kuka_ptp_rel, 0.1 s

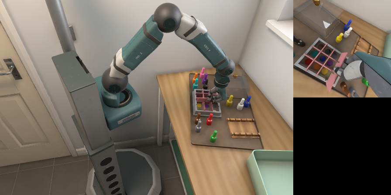R joints 26 33 105 42 21, 482 -180 104, -40 44 -80, 54 -59 -60, 0, tips 36 50 118, 21 48 120, 5 41 64. Torso joints 668. Base. Camera -179 -677 908, 36 61 -71, 85 -52 -2

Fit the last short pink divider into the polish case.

PTP_REL {A1 -0.10, A2 -0.07, A3 0.23, A4 -0.40, A5 0.27}
